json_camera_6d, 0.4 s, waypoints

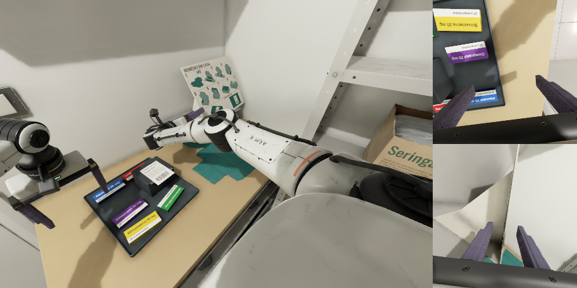R -90 -148 760, 50 -51 70, 75 -15 -65, 51. L -396 175 474, -14 73 67, -61 47 -64, 128. Base. Head -48 36. Camera 1375, 0 -81 -59
{"right": {"position": [-0.090, -0.148, 0.760], "rotation": [-0.433, -0.846, -0.312, 0.750, -0.145, -0.645], "gripper": 0.051}, "left": {"position": [-0.396, 0.175, 0.474], "rotation": [0.784, 0.492, -0.379, -0.605, 0.471, -0.642], "gripper": 0.128}, "base": [0.000, 0.000, 0.000], "head": [-0.839, 0.628]}

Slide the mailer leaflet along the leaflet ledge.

{"right": {"position": [-0.067, -0.165, 0.791], "rotation": [-0.436, -0.846, -0.307, 0.752, -0.154, -0.641], "gripper": 0.051}, "left": {"position": [-0.396, 0.175, 0.473], "rotation": [0.784, 0.492, -0.379, -0.605, 0.471, -0.642], "gripper": 0.128}, "base": [0.000, 0.000, 0.000], "head": [-0.837, 0.629]}
